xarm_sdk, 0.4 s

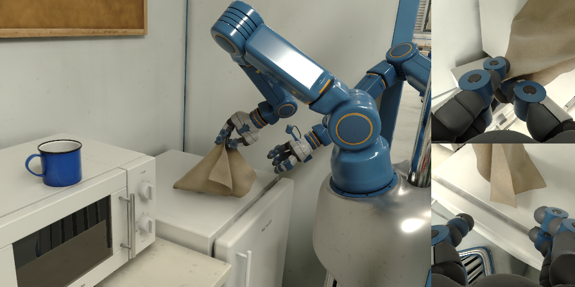R 367 184 986, 21 76 -62, 97 -26 0, 70, tips 0 -47 116, 15 46 117, -15 45 117. L 386 362 1062, 42 64 -64, -35 -54 -77, 0, tips 0 4 116, 21 -1 116, -16 -10 120. Camera -715 722 1426, 91 -27 -31, -27 -96 5
right.set_servo_cartesian([366.6, 183.5, 986.2, -180.0, -52.0, 74.8])
right.set_gripper_position(519)
right.move_thumb(0.0, -47.1, 115.9)
right.move_index(15.4, 45.5, 117.5)
right.move_middle(-15.4, 45.4, 117.5)
left.set_servo_cartesian([385.8, 362.3, 1062.0, -130.0, 0.2, -33.1])
left.set_gripper_position(0)
left.move_thumb(0.0, 3.7, 115.6)
left.move_index(21.3, -1.3, 116.0)
left.move_middle(-16.4, -9.9, 120.4)

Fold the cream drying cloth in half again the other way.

right.set_gripper_position(522)
right.move_thumb(0.0, -47.4, 115.9)
right.move_index(15.4, 45.8, 117.8)
right.move_middle(-15.4, 46.2, 117.6)
left.move_thumb(0.0, -11.6, 103.5)
left.move_index(15.0, 7.0, 110.7)
left.move_middle(-14.9, 6.3, 110.5)
